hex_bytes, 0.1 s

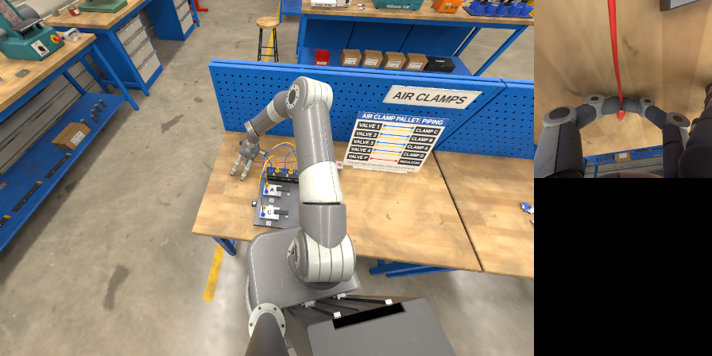R -112 890 652, -20 98 4, -42 -5 -90, 0, tips 0 -15 157, 30 122 158, 0 8 160, -30 125 157. Base. Camera 894, 0 85 52, 100 0 0

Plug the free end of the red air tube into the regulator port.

800800800800800800FF980082D7DA8007E180B8007CF7CC800800800800800800
